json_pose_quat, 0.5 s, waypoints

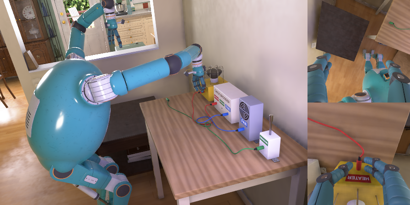R 685 -111 61, 6 -2 -100, 17 98 -1, 25, tips 0 -22 145, 12 20 146, -12 20 146. L 358 256 356, 0 0 -100, 0 -100 0, 126, tips 0 75 145, 12 -74 147, -12 -74 147. Base. Camera -169 -1236 665, 39 82 -42, 86 -49 -13
{"right": {"position": [0.685, -0.111, 0.061], "rotation": [0.030, 0.087, 0.996, -0.007], "gripper": 0.025, "thumb": [0.000, -0.022, 0.145], "index": [0.012, 0.020, 0.146], "middle": [-0.012, 0.020, 0.146]}, "left": {"position": [0.358, 0.256, 0.356], "rotation": [0.000, -1.000, 0.000, 0.000], "gripper": 0.126, "thumb": [0.000, 0.075, 0.145], "index": [0.012, -0.074, 0.147], "middle": [-0.012, -0.074, 0.147]}, "base": [0.000, 0.000, 0.000]}

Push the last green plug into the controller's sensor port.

{"right": {"position": [0.627, -0.085, 0.102], "rotation": [0.013, -0.115, 0.993, -0.002], "gripper": 0.026, "index": [0.012, 0.022, 0.147], "middle": [-0.012, 0.020, 0.147]}, "left": {"position": [0.357, 0.256, 0.356]}}
